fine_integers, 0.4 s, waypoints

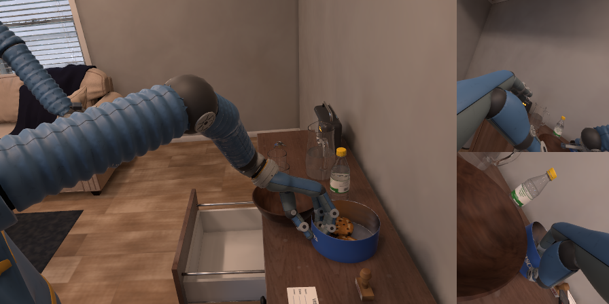R 845 -309 853, -13 -42 -90, 84 -52 12, 0, tips 26 65 197, 36 89 199, 7 90 199, -22 99 193. L 693 167 1146, 41 -80 -44, -89 -25 -38, 154, tips 26 17 196, 37 -167 199, 7 -168 200, -22 -169 194. Camera 126 -827 1584, 57 69 -45, 74 -67 -10
84502,-30904,85269,24516,13199,-4585,0,2642,6494,19675,3615,8947,19910,669,9047,19911,-2211,9869,19292,69336,16697,114561,17410,-16738,14197,15360,2642,1727,19639,3709,-16703,19850,700,-16764,19956,-2208,-16858,19365

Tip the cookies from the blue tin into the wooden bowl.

83098,-30946,93269,23837,12748,-3595,0,2960,8748,18752,3584,7595,19388,719,8346,19576,-2197,9682,19236,69337,16678,114559,17411,-16757,14201,15360,2642,1727,19639,3709,-16703,19851,700,-16764,19956,-2209,-16858,19365
